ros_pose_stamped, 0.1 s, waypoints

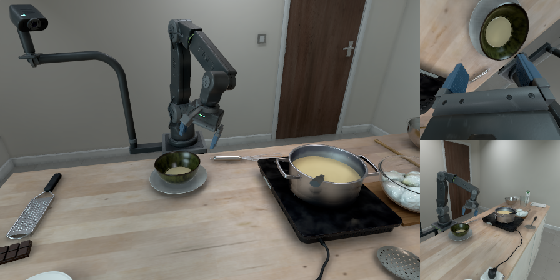R 323 34 185, -15 -25 -96, -48 -83 29, 94. Camera 1042 -46 546, -88 14 -46, 17 99 -2
pose: {position: {x: 0.3231, y: 0.0339, z: 0.1851}, orientation: {x: 0.955, y: -0.256, z: -0.039, w: 0.144}}
gripper: {position: 0.0940}

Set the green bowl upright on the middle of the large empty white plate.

finished: true
